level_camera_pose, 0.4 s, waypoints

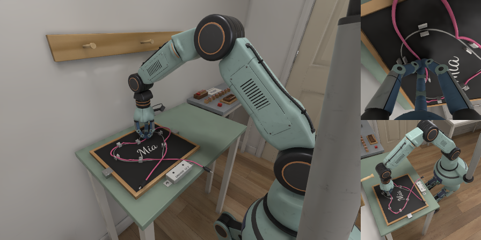R -143 462 652, 1 100 -1, 6 -1 -100, 0, tips 0 -5 147, 7 3 149, -5 3 149. Base. Camera 1271, 2 50 87, 100 -3 0
R464616413501600499506499400000t500500500i500500500m500500500 B500500500

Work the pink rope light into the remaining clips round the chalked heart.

R464615413501600499506499400027t500482499i512508498m486508498
